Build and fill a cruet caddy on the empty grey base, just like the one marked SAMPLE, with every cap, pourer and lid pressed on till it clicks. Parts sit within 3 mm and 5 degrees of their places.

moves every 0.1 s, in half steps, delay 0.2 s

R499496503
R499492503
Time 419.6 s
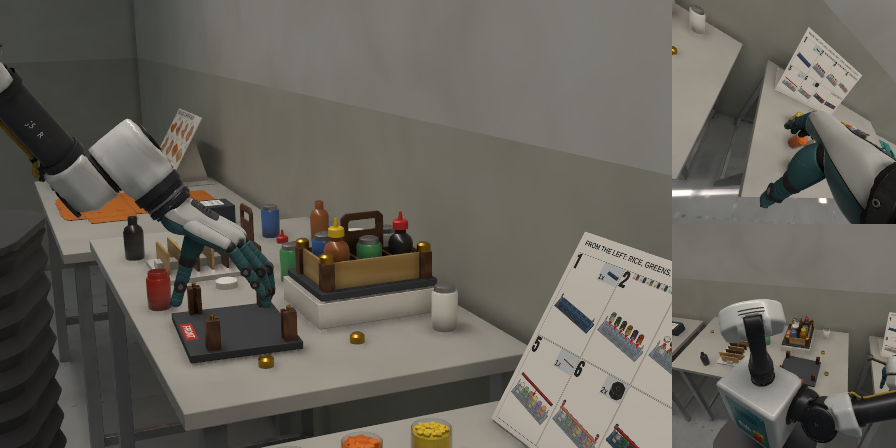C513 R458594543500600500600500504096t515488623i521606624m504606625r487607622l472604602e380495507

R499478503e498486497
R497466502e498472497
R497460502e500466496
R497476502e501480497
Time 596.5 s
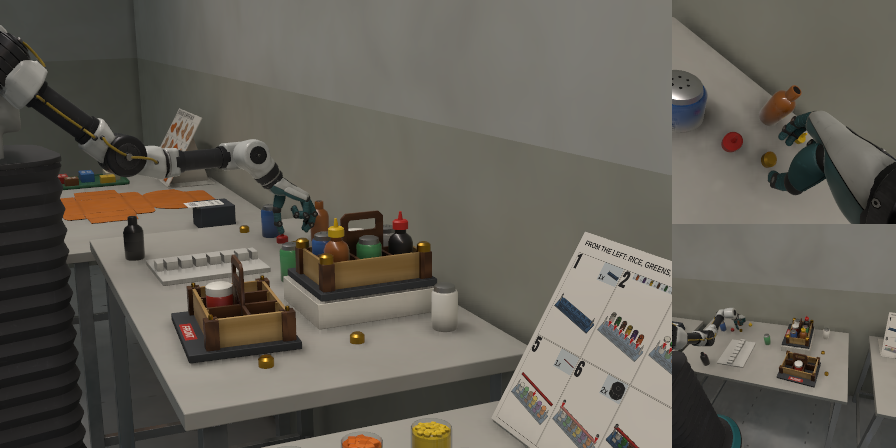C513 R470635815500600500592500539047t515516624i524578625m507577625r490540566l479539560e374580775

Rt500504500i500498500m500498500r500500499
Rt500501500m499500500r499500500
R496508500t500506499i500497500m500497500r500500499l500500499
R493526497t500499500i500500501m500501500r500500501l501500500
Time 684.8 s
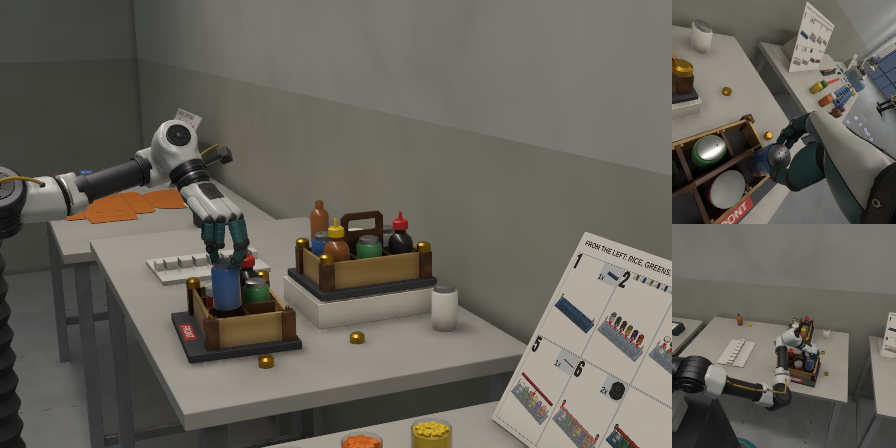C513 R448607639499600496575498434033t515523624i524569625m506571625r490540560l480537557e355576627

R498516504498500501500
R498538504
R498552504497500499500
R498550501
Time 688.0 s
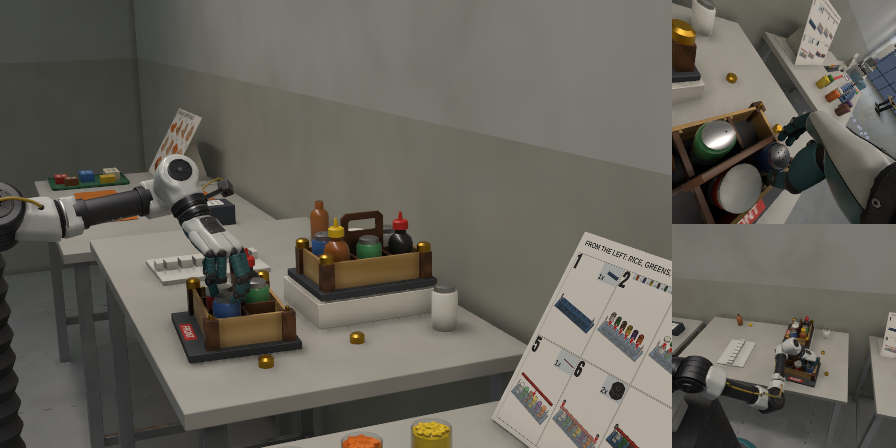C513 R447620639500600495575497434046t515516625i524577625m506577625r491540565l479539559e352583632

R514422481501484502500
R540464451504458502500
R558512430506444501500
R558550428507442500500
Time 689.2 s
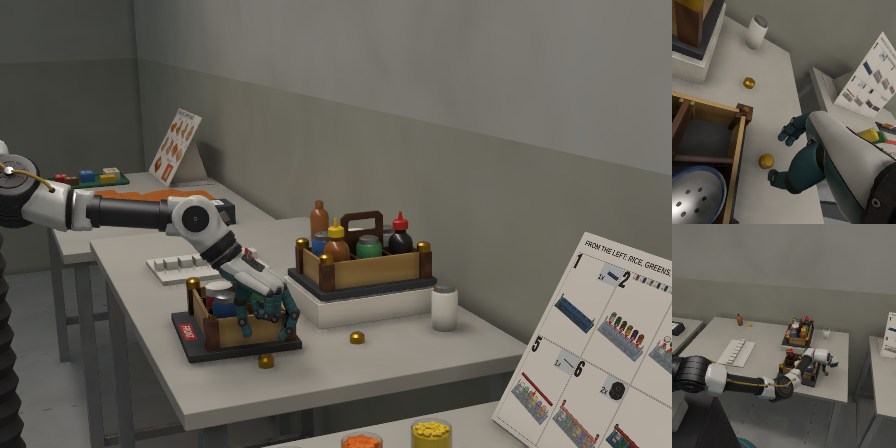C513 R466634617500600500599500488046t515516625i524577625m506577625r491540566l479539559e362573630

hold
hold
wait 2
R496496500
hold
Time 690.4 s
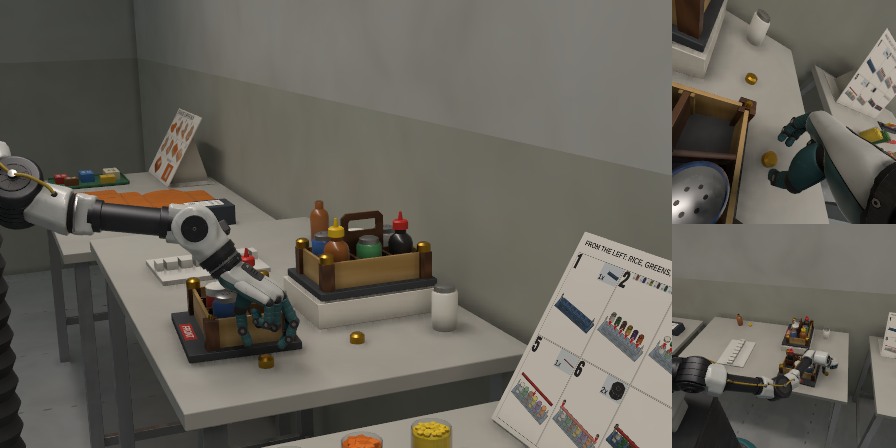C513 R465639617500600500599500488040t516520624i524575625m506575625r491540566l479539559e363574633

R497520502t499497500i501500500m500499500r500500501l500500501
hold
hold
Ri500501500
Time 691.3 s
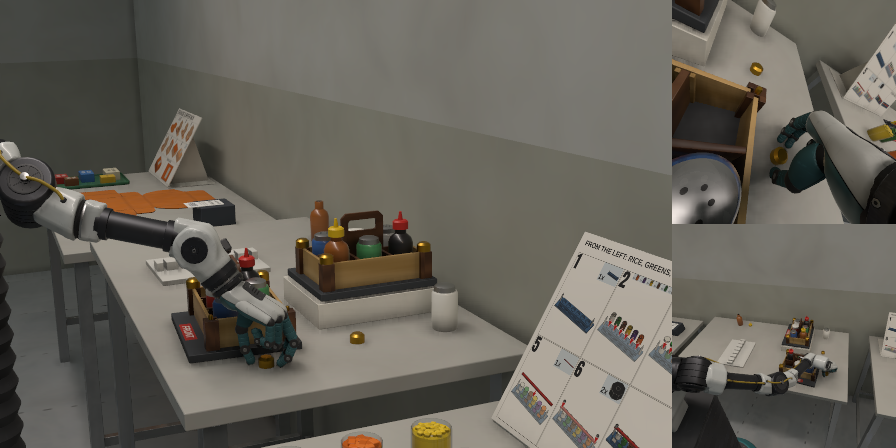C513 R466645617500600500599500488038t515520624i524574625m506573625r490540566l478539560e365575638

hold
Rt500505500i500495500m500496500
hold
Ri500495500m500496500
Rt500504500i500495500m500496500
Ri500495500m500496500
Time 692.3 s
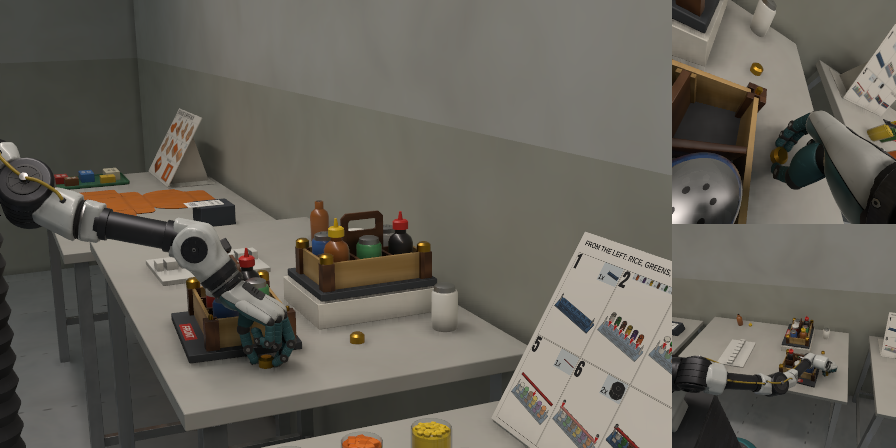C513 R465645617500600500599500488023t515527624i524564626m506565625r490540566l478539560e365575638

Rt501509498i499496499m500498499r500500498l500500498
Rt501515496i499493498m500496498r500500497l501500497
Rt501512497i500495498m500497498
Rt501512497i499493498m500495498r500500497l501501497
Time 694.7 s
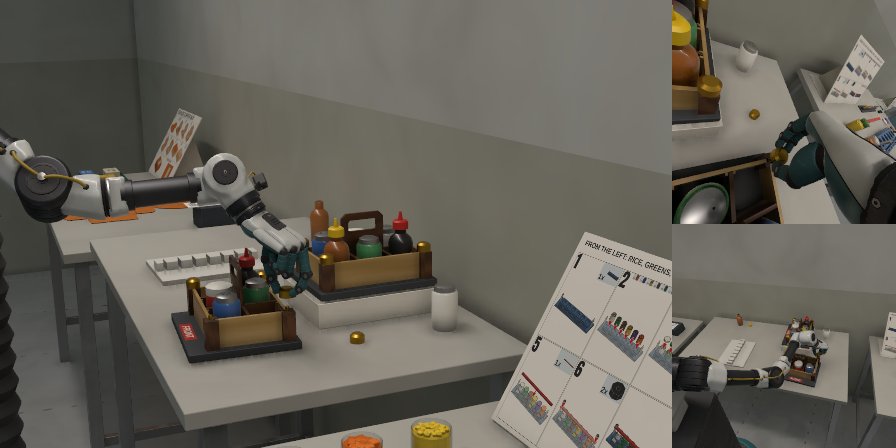C513 R474621638500600500593500463019t515529624i524563625m506564625r490542556l478541551e370575647

R498516504496500498500
R498518504497500499500
R497514502t501515496r500501500
R497508499
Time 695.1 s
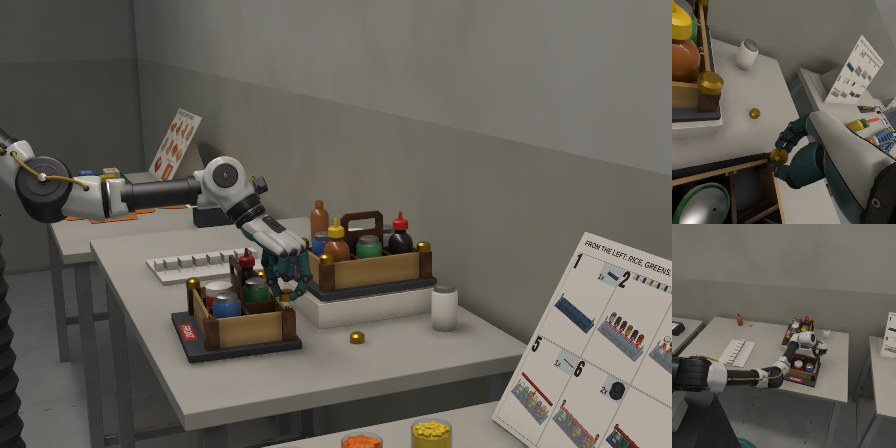C513 R474623638500600499593499463019t515529624i524563625m506564625r490542556l478541551e370576649

R497504499
R496502500
hold
hold
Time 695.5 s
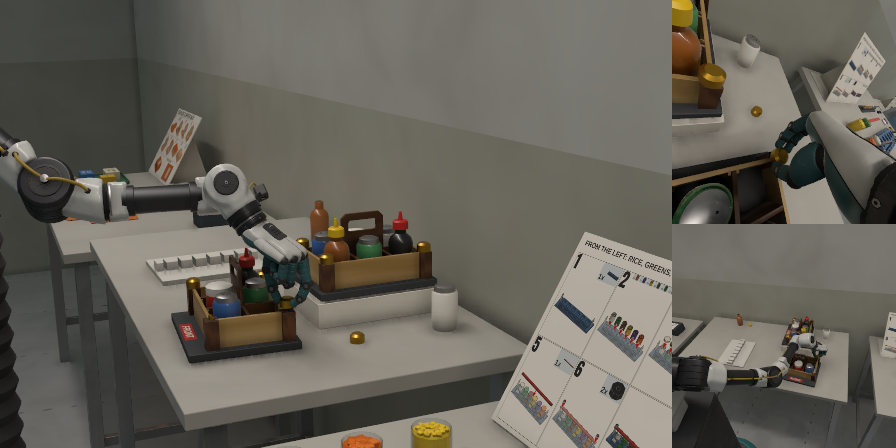C513 R474626638500600498593499463019t514529624i524562625m506563625r490543556l478541551e370576650

R497496502
Rt501512497i499494499m500495498
R497498502t500504499i500498499m500498499
Rt500499500i500501500m500501500
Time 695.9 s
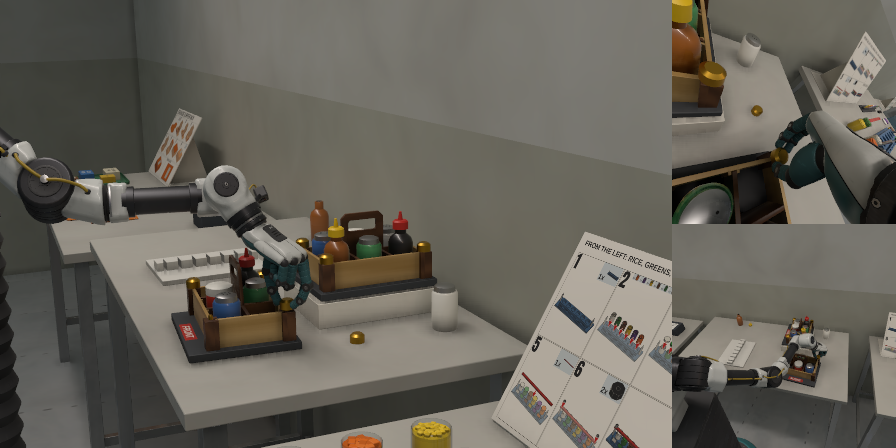C513 R474626638500600498593499463019t514529624i524562625m506563625r490543556l478541551e370576650

R497494502t500497500i500503500m500503500
R496488500t500495500i500505500m500505500
R494482499t501495500i500506500m500506500r500498503l500500503
R496476498t501497500m500504500r500497504l500499503
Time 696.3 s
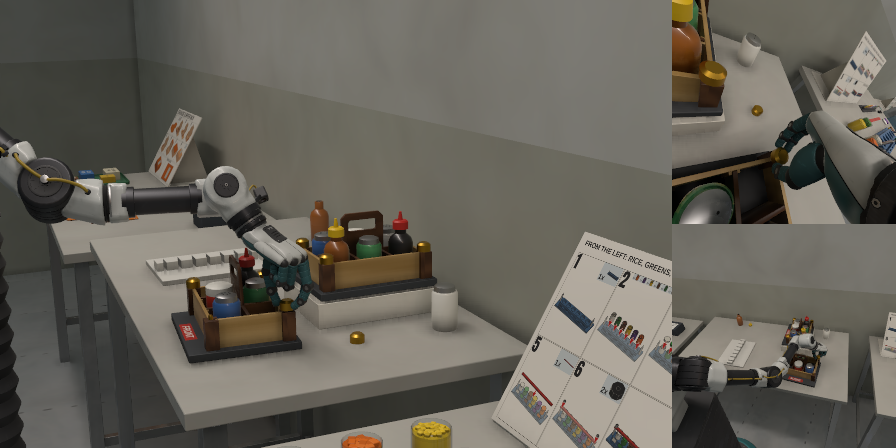C513 R474626639500600498593499463024t514526624i524565625m506566625r490543556l478541551e370576650

R496478498t501500500r500499505l501498506
R497484499r500499503
R496490500l500500503
Rr500500502l500500502
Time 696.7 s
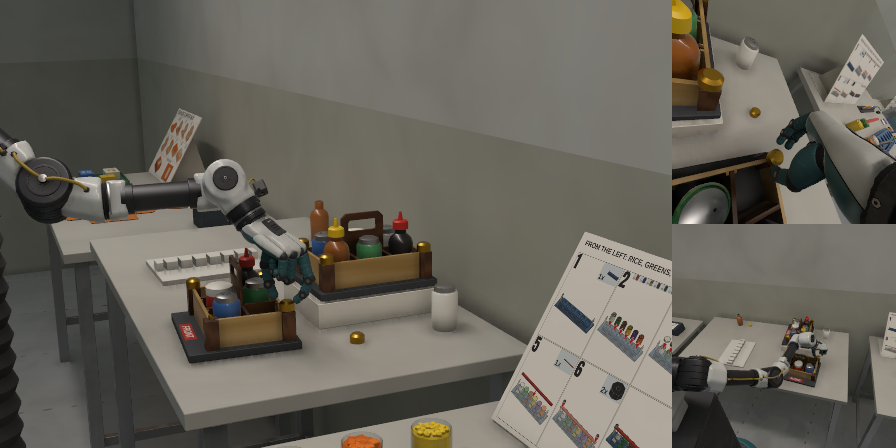C513 R474623638500600498593499463033t515523624i524570625m506571625r490541561l479540556e370576648

Rr500500502l500500502
Rr500500502
Rr500500502
Rr500500502
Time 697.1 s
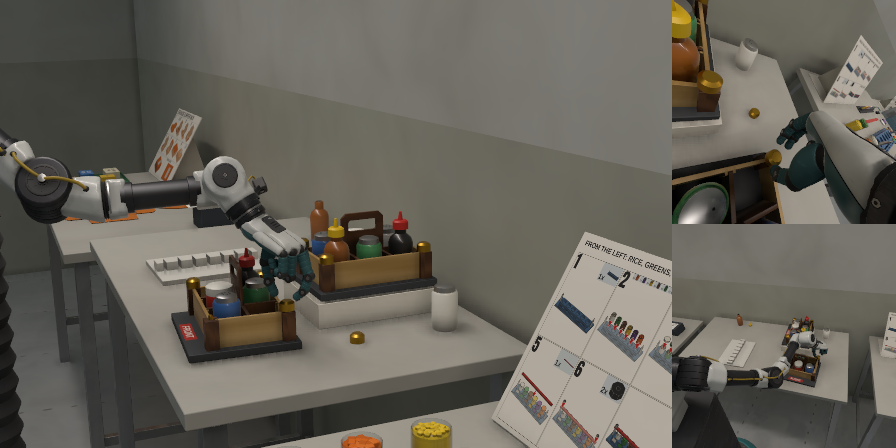C513 R474622638500600498593499463032t515523624i524570625m506571625r490540564l479539559e370576648

Rr500500502
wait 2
Rt500504500i500495500m501495500
hold
Rt500504500i500495500m500495500
Rt500504500i500495500m500495500
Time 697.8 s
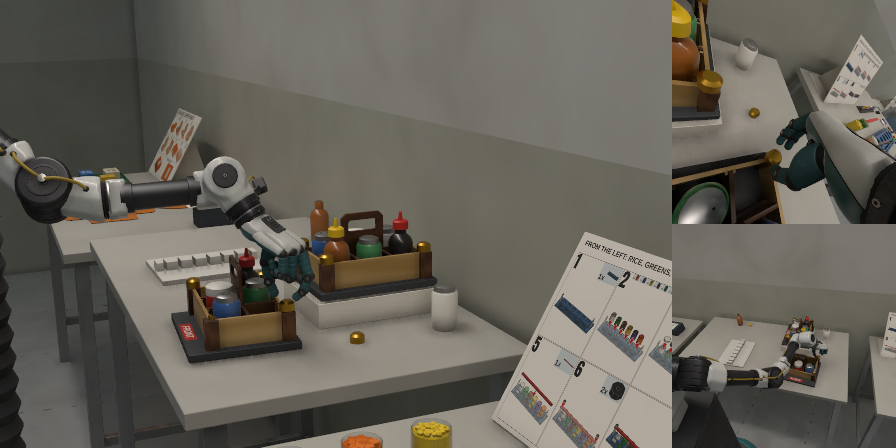C513 R474622638500600498593499463026t515526624i524567625m507567625r490540566l479540559e370576648

Ri500495500m500495500
Rt500504500i500495500m500495500
R497496499t500504500i500494500m500495500
Rt500504500m500495500
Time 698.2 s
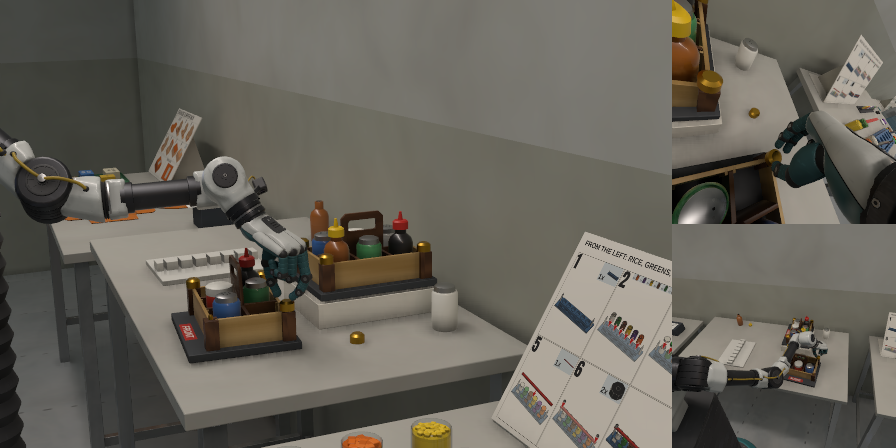C513 R474622638500600498593499463016t515530624i524561626m506561625r490540566l479540559e370576648

Rt500504500m500496500
Rt500504500
Rt500502500i500499500
Rt500504499i499497499m500497499r500500499
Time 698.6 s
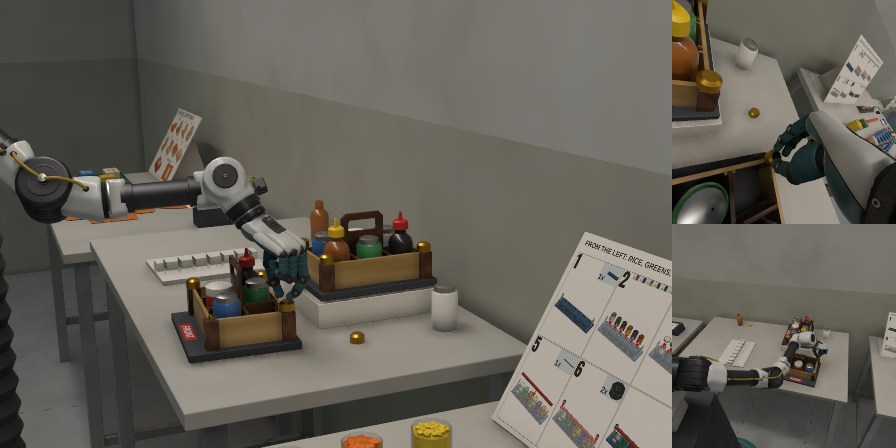C513 R474622638500600498593499463007t515535624i524556626m506556625r490540566l479540559e370576648

Rt500502500i500499500m500499500r499500500
Rt500504499i499498499m500498499r500500499
Rt501508497i499496498m500497498r500500497l500500498
Rt500499500i500501500m500501500r500500501l500500501
R496498500
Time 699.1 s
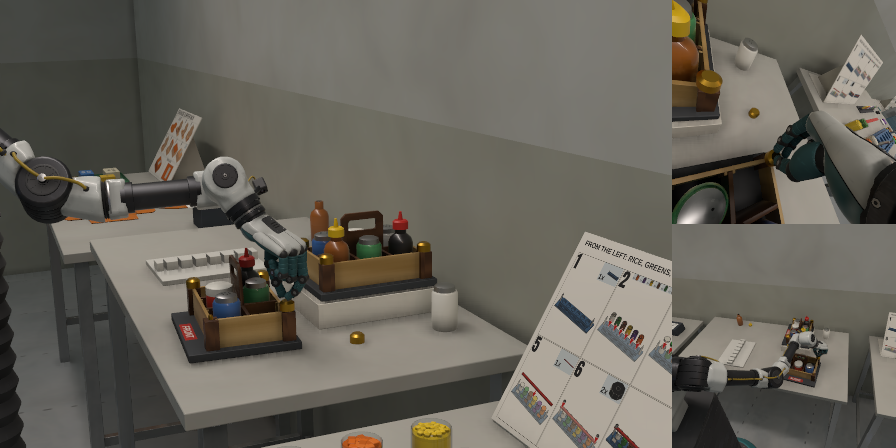C513 R474622638500600498593499463000t515541623i523553624m506554624r490540565l478540559e370576648

R496500500r500500502l500500501
R497504502
R497508502t500500501
R497508502
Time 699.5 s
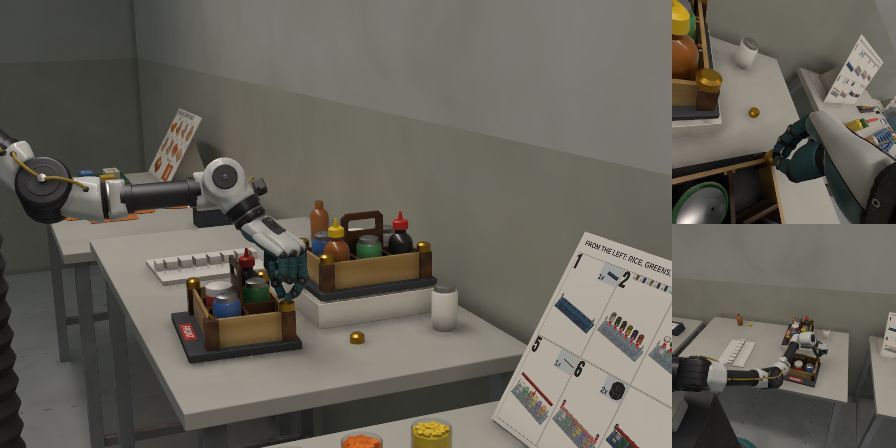C513 R474623638500600498593500463003t515538624i524555625m506555625r490540566l478540559e370576648

R497514502
R497518502t500505498i500498499m500499500r500500499l501500499
Rt501508497i499496499m500497499r500500497l501500497
Rt501506498i499497499m500498500
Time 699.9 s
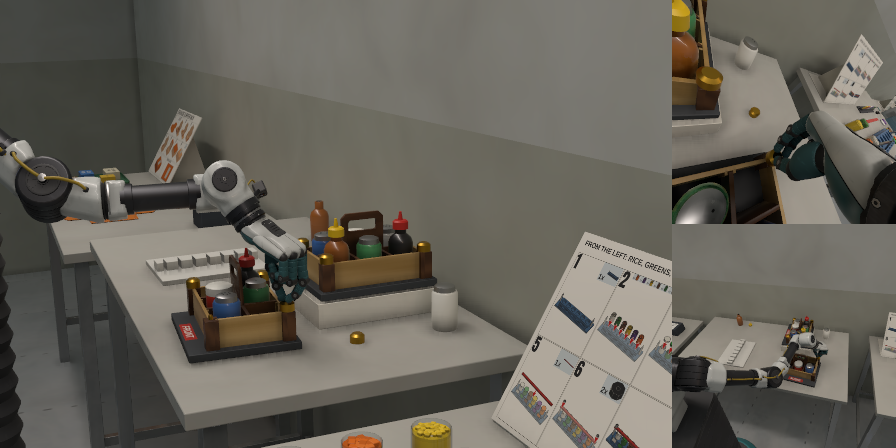C513 R474624638501600498593498463002t515538624i524555625m506555624r490540566l478539559e370576649

Rt501506498r500500497
Rr500500497l500500498
R494504502t501504499i500499500m500502501r500500498
R494486502t501494500i501508501m500511502r500500501l500500501
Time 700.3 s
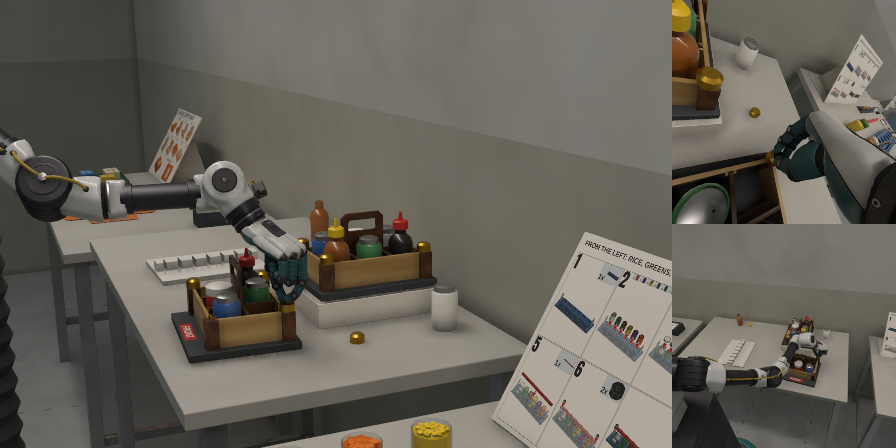C513 R474624638501600498593498463000t514538624i523555625m506552624r490540562l479540556e370576649

R496454500t500482501i501517501m500519502r500501503l500500503
R497416502t500478501i500518500m500520501r500501503
R495392503i500514500r500500502
R494380502r500500502l500500501
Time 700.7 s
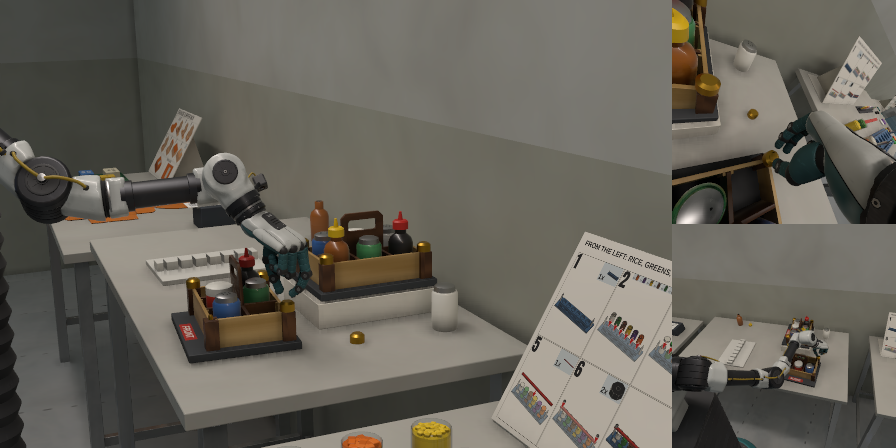C513 R474615638500600498593499463030t515525624i524569626m506570626r490541564l479540558e370574646

R496388500
R498406501l500500501
R498440501
R498470501
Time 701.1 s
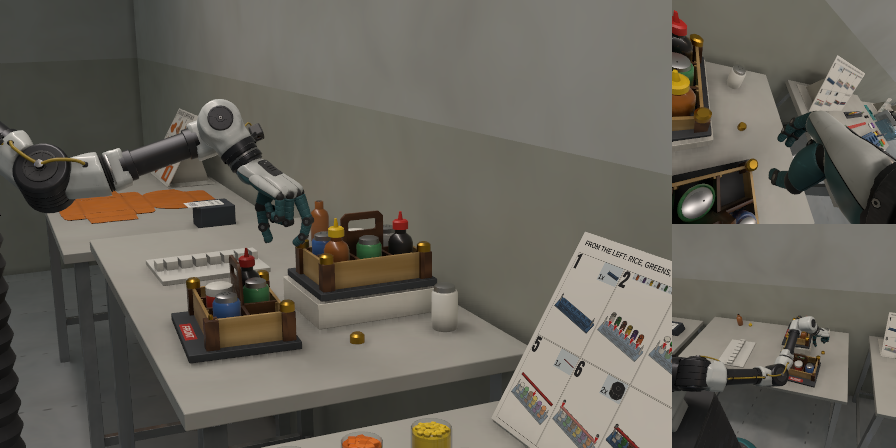C513 R474593638500600498593499463043t515518624i524576626m506575626r490540566l478540559e373568642

hold
hold
Rl501499500
B500499502
B502498510
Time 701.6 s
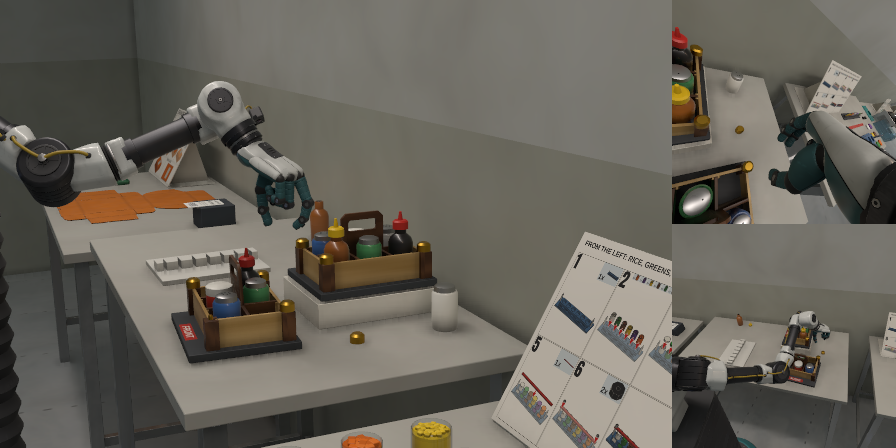C513 R474590638500600498593499463043t515518624i524576626m506576626r490541566l478540559e374567642

R497498499 B505497520
B507495530
B509493540
B511492549
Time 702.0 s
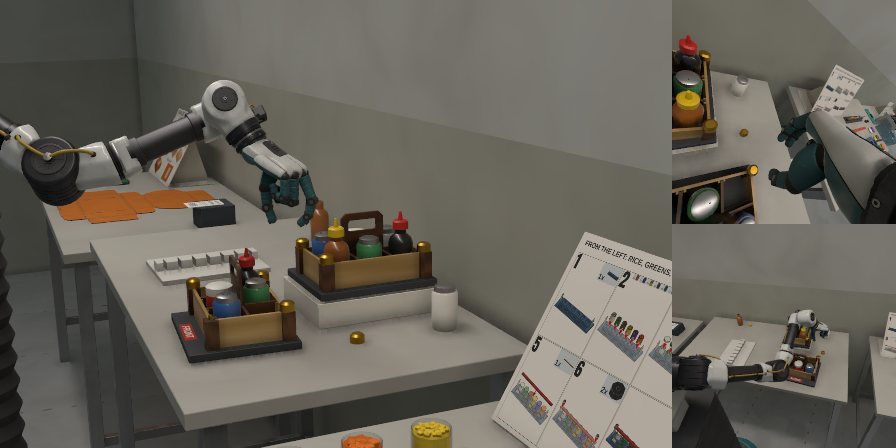C513 R478590645500600499594499467043t515518624i524576626m506576626r490540566l479539559e380567647

B513491557
B515490564
B516489570
B517488574
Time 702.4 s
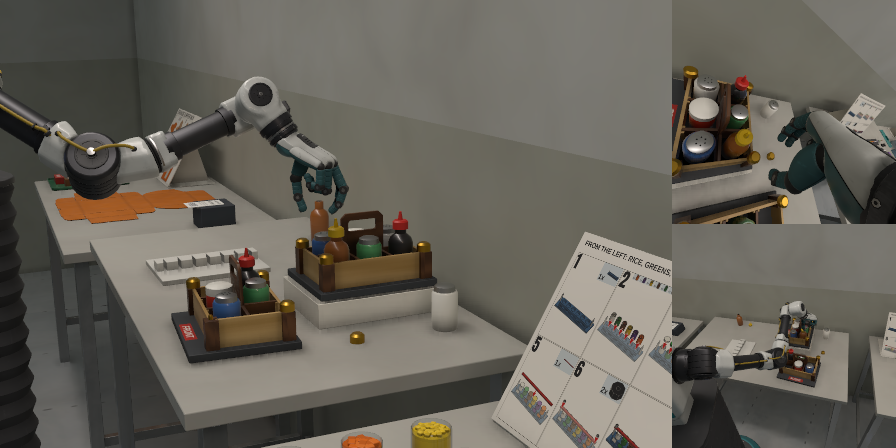C513 R492590677500600499598499482043t515518624i524576626m506576626r490540566l479539559e396567664

B518488577
B519488579
B518488579
B518488577
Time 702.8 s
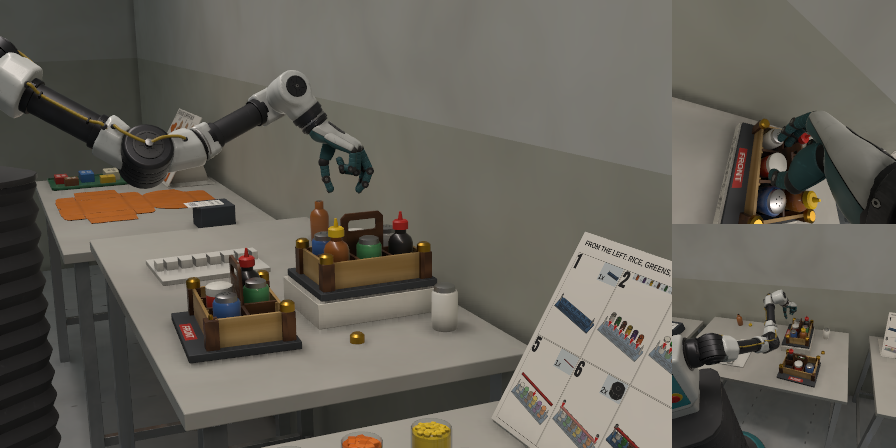C513 R503590726501600499600500505043t515518624i524576626m506576626r490540566l479539559e412567692

B517488574
B516489570
B515490564
B514491557
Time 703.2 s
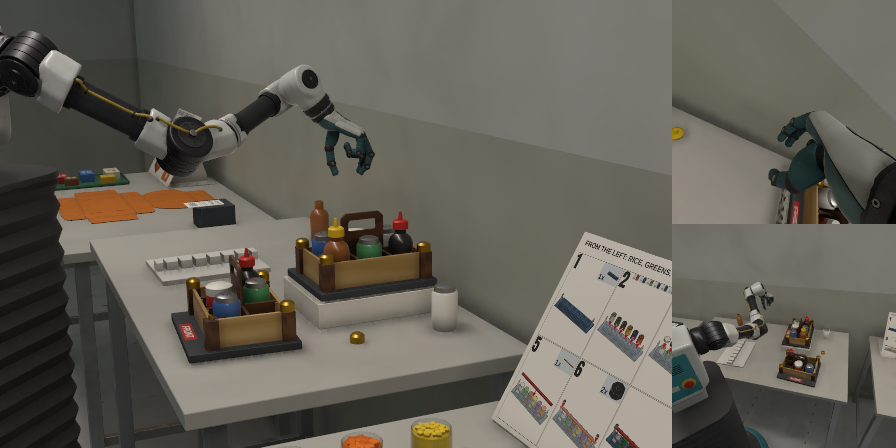C513 R503590777501600498596500528043t515518624i524576626m506576626r490540566l479539559e422567722

B511492549
B509494540
B507495531
B505496521
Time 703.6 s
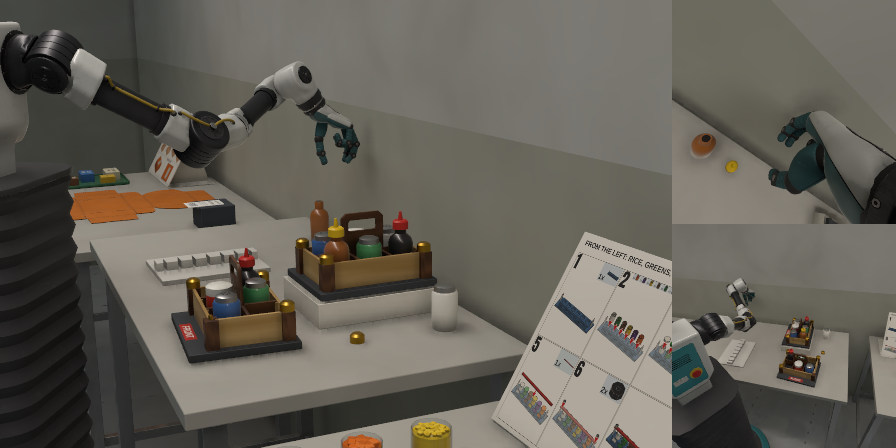C513 R495590813501600499590500543043t515518624i524576626m506576626r490540566l479539559e425567743

B502498510
hold
hold
hold
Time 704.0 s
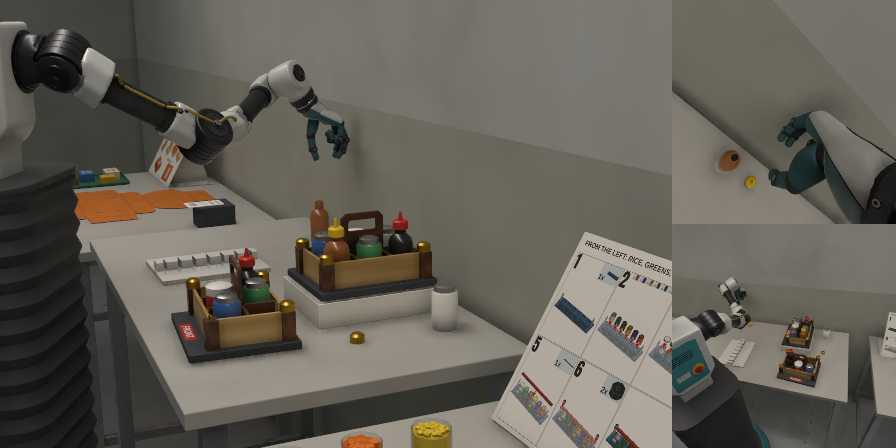C513 R491590823501600499588500548043t515518624i524576626m506576626r490540566l479539559e425567748

hold
hold
R499526491500496500500
R502558480500492500500
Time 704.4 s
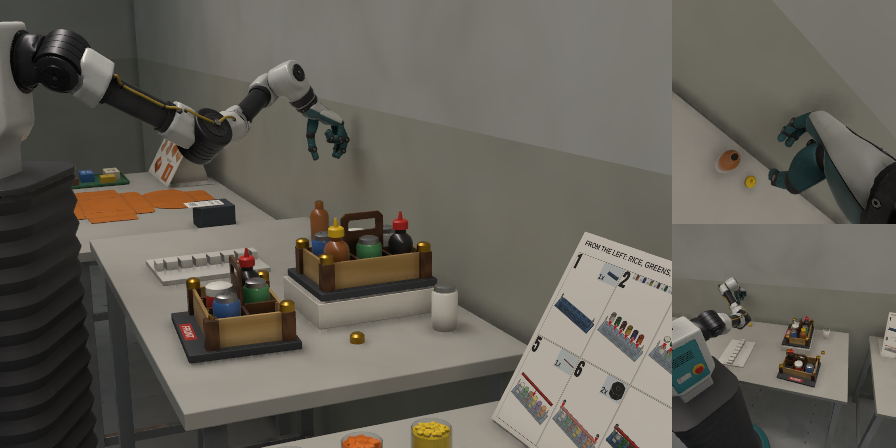C513 R491590823501600499588499548043t515518624i524576626m506576626r490540566l479539559e425567748

R503592472501488502500
R504614469503486501500
R505626466503486501500
R504626469501486502500
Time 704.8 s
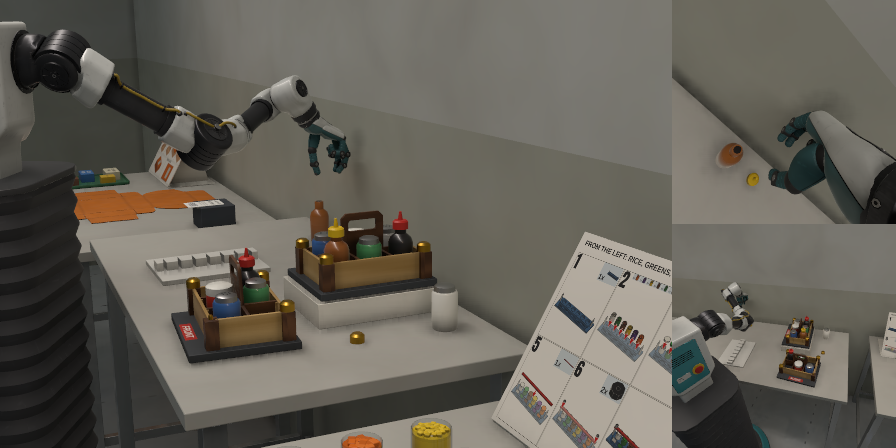C513 R492606819500600499584500554043t515518624i524576626m506576626r490540566l479539559e425572739

R503608475500488500500
R498582482502492499500
R498542489
R497512495
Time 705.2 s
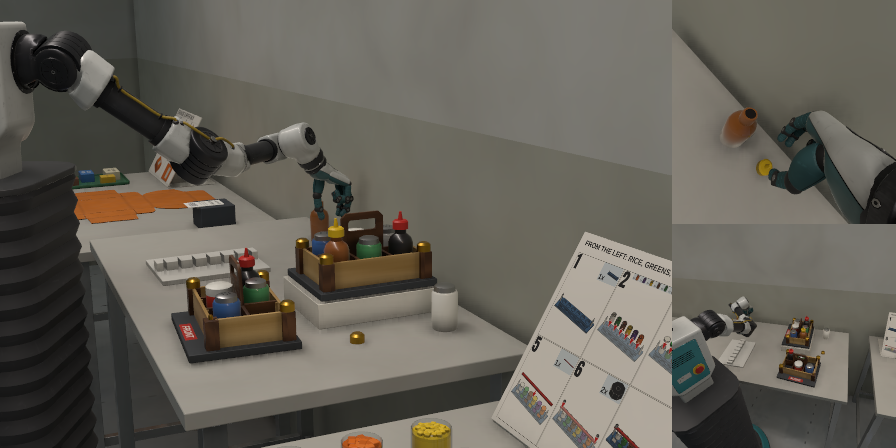C513 R494631813500600500579500562043t515518624i524576626m506576626r490540566l479539559e422577736

hold
hold
hold
hold
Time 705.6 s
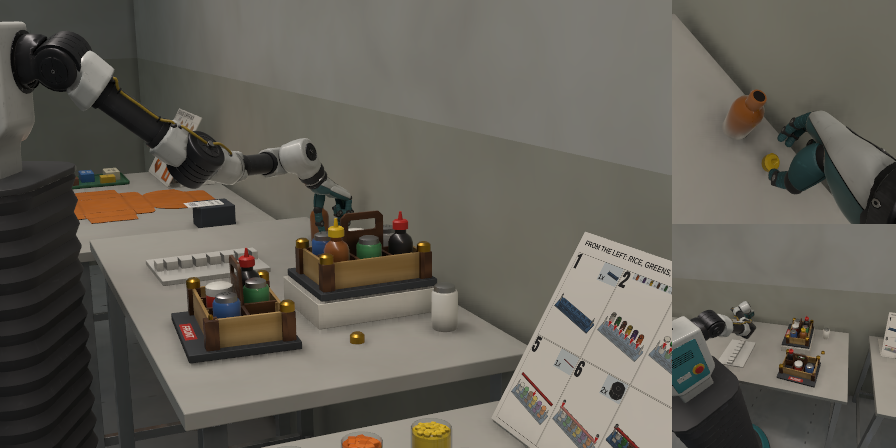C513 R494635813500600500578500562043t515518624i524576626m506576626r490540566l479539559e421578736

R498494501
hold
hold
hold
R497506495
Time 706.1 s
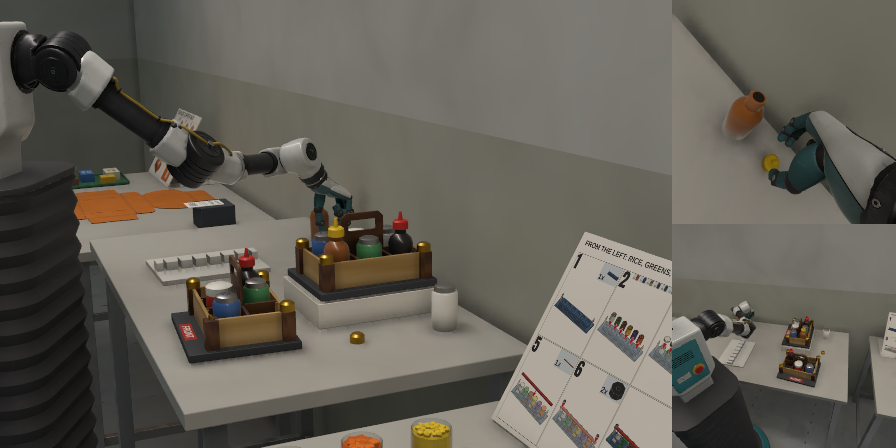C513 R494635813500600500578500562043t515518624i524576626m506576626r490540566l479539559e421578737

R499516491
R501526490
R500528493
R498530497
R494528499
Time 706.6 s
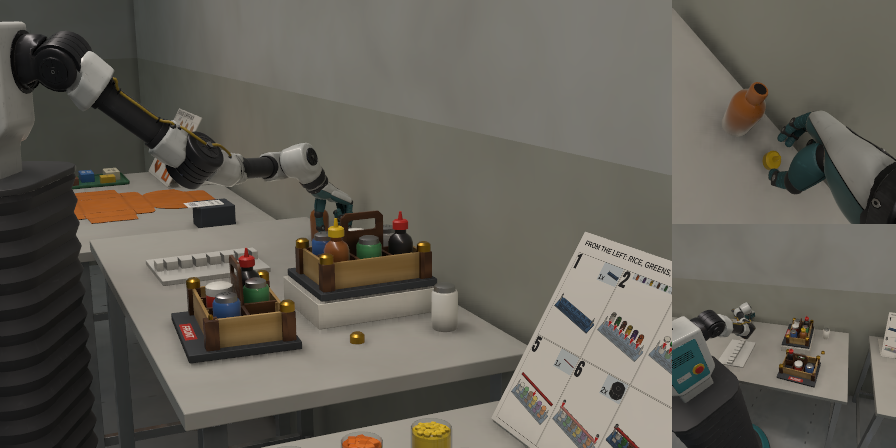C513 R494639811500600500578500562043t515518624i524576626m506576626r490540566l479539559e420579738

R494516499
hold
hold
Rt500505500i500494500m500494500
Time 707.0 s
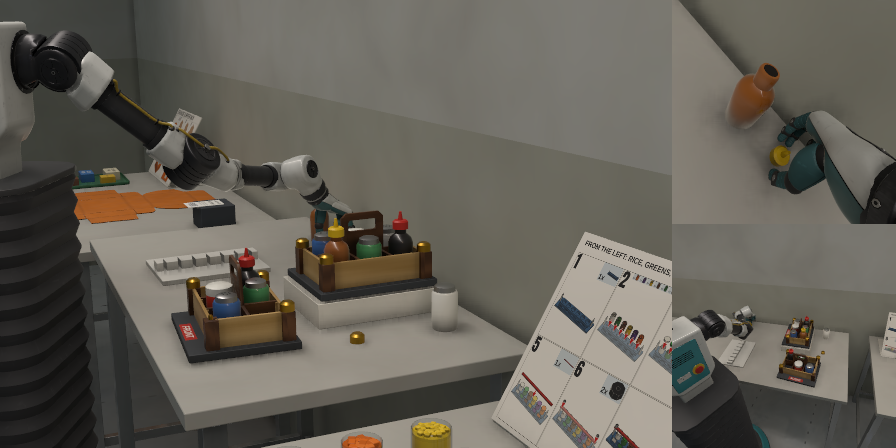C513 R494645811500600500578500562043t515518624i524576626m506576626r490540566l479539559e418579740

hold
Ri500494500m500494500
Rt500504500i500493500m500494500
Rt500504500i500494500m500494500
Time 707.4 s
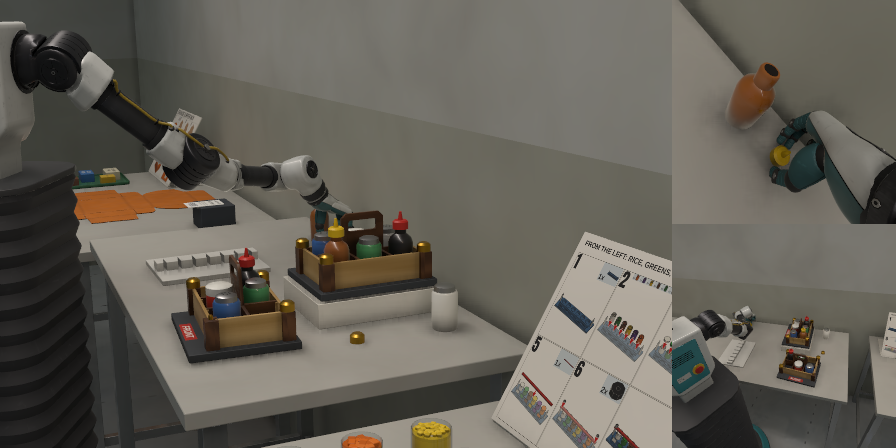C513 R494645811500600500578500562033t515522624i524570626m506570626r490540566l479539559e418579740

Rt500504500i500493500m500494500
Rt500499500i500493500m500499500
Rt500501500i500497499m500498499
Rt501509498i499496498m500495498r500500499
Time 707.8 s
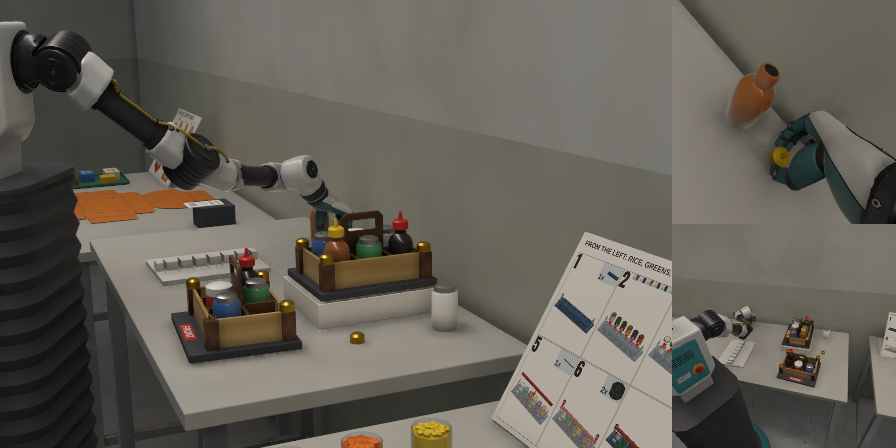C513 R494645811500600500578500562026t515523625i524563626m506565626r490540566l479539559e418579740

Rt501517496i498495498m500492497r500500497l500500498
Rt501515497i499496499m500494498l501500497
Rt501516496i499494498m499493497r500500497
Ri499493498r500500497l501501497
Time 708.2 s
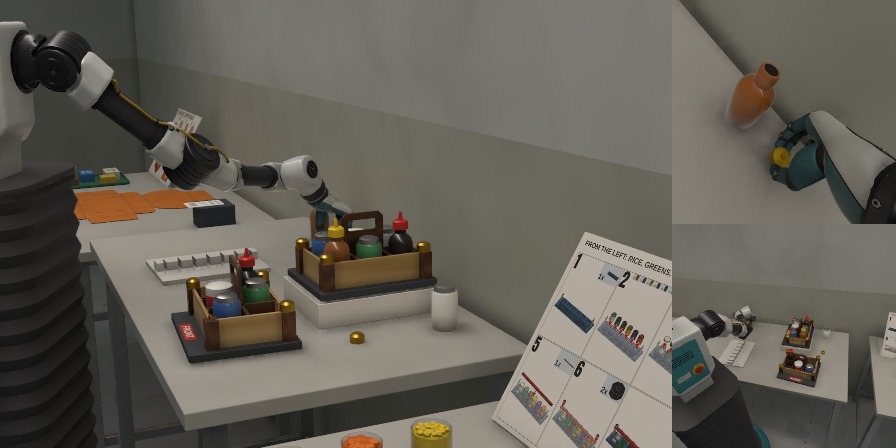C513 R494645811500600500578500562024t515525624i524563626m507564625r490540564l479539558e418579740

hold
Rr500500497l500500498
Rm500492497l501499501
hold
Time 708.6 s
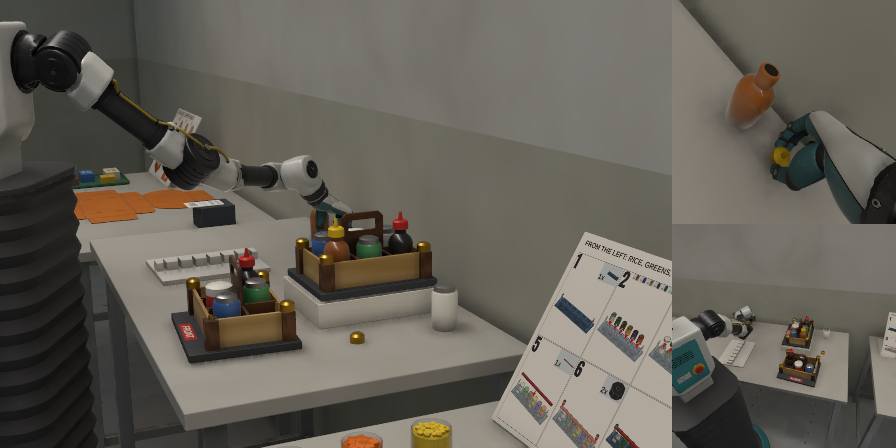C513 R494645811500600500578500562023t515525624i524563626m506564625r491540560l479539554e418579740

Rl501499502
Rl501499502
hold
Rl501499502
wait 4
R499470498
R498440501500498500500
R495408518500494500500
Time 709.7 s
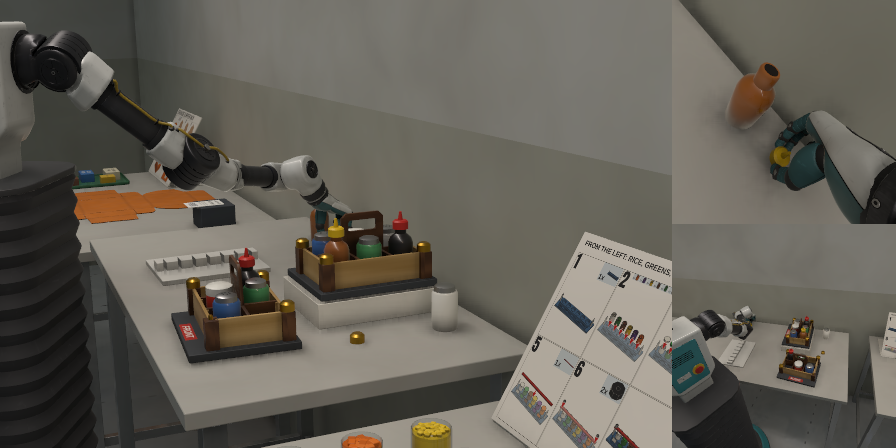C513 R494644811500600500578500562023t515525624i524563626m506564625r491540560l480537558e419579739

R489388538498490501500
R484378560500484500500
R481386574500480500500
R482416568500482500500
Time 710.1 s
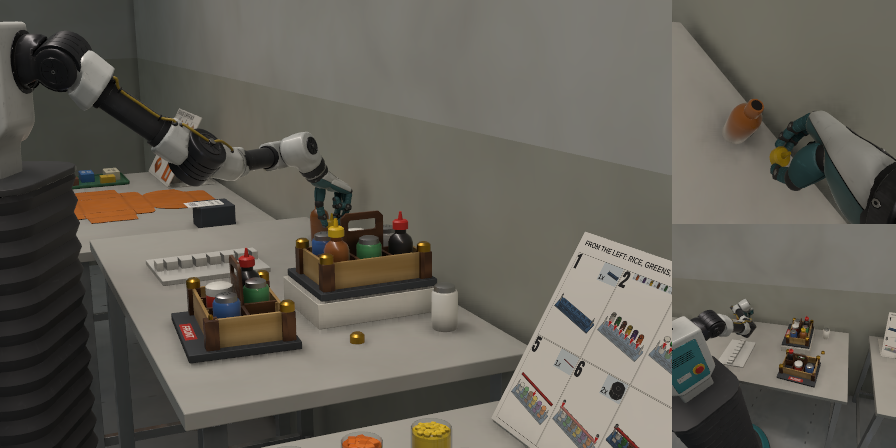C513 R493624817500600500575500566023t515525624i524563626m506564625r491540560l480537558e423574740

R484450553498486501500
R489478528
hold
R498496497502500499500
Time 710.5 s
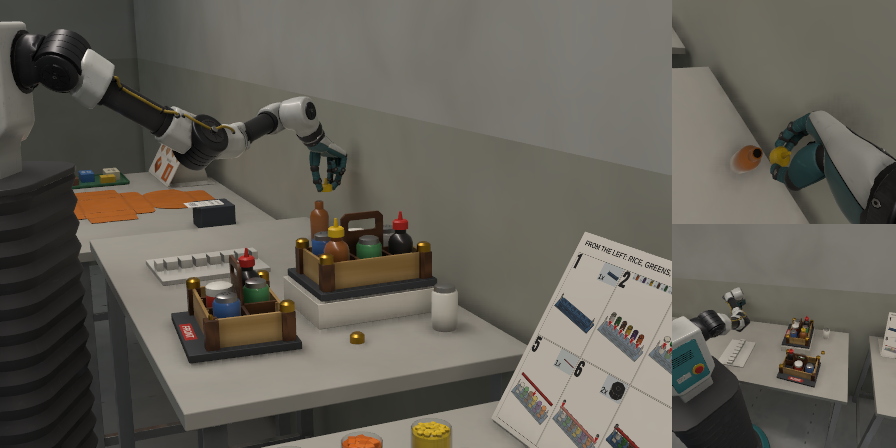C513 R490610830500600499566501575023t515525624i524563626m506564625r491540560l480537558e422569752

hold
hold
R486496504503500501500
R477498508
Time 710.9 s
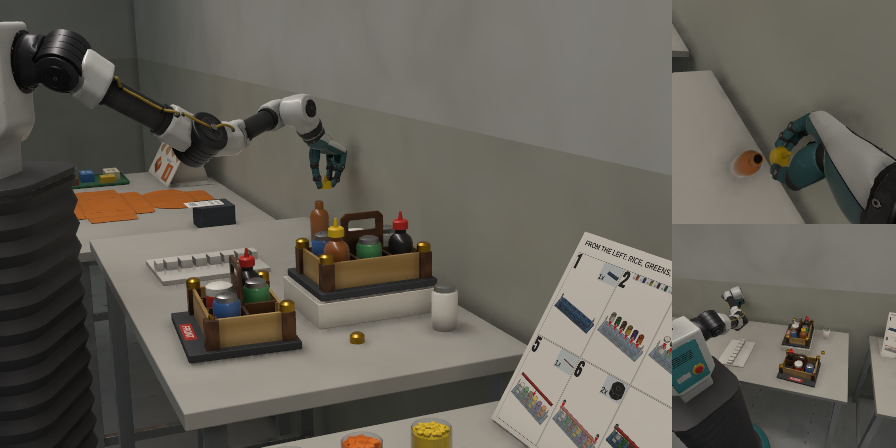C513 R490609831500600500566500575023t515525624i524563626m506564625r491540560l480537558e422569751

R474502507
R478504507502500499500
R488508503
R493514500
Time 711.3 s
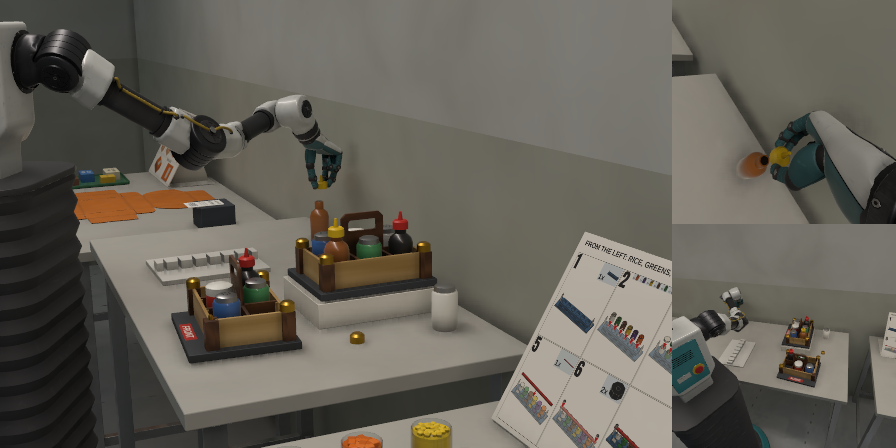C513 R486610832500600501566499575023t515525624i524563626m506564625r491540560l480537558e420572751

R496522498
R496528498
R496524498
R497516499
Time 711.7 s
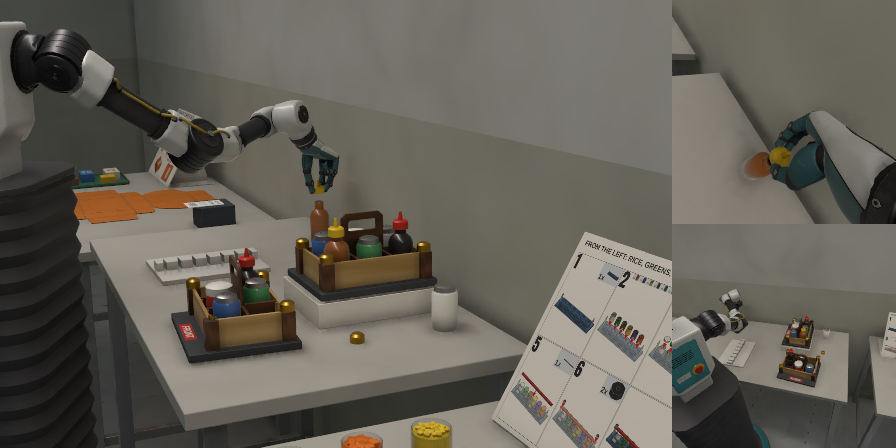C513 R486615833500600502566499575023t515525624i524563626m506564625r491540560l480537558e419573751

R498510497
R496506498
hold
hold
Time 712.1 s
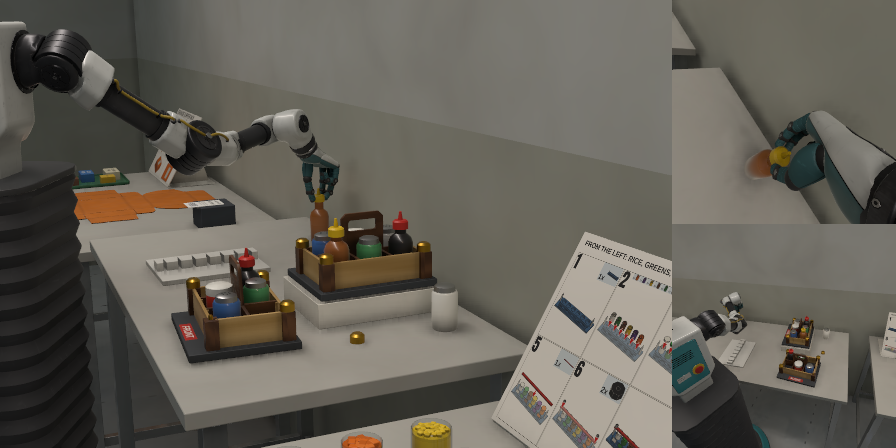C513 R486619833500600502566499575023t515525624i524563626m506564625r491540560l480537558e418574751

hold
R497502499
R497506499
R496508498
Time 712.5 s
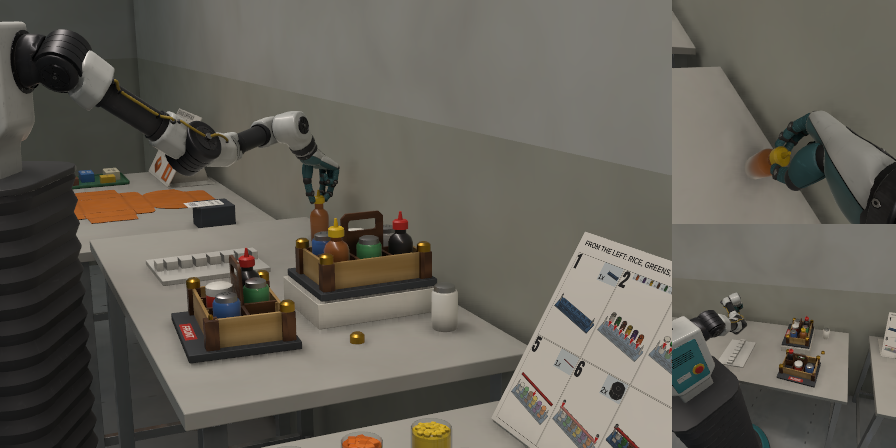C513 R485620833500600502566499575023t515525624i524563626m506564625r491540560l480537558e418574752

R498508497
R498510497
R496512498
hold
